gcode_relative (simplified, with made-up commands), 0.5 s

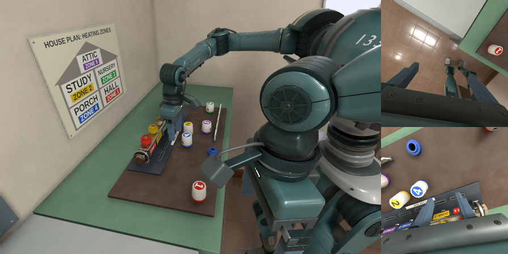R 501 -145 122, 0 0 -100, 39 92 0, 49. L 370 270 236, 0 0 -100, 0 -100 0, 110. Base. Camera 488 437 520, -6 -84 -54, -100 7 0

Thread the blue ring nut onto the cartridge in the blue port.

T1 G91 G1 X-86.6 Y-1.1 Z-26.1 A0.0 B0.0 C44.7 S48.8
